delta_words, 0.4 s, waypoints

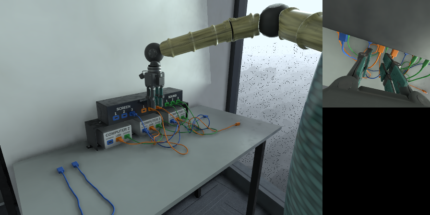R -34 259 890, -1 100 0, 76 1 65, 32. Camera 430, -1 30 95, 100 2 0

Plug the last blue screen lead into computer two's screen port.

R left 115 up 5 near 110 cw 2
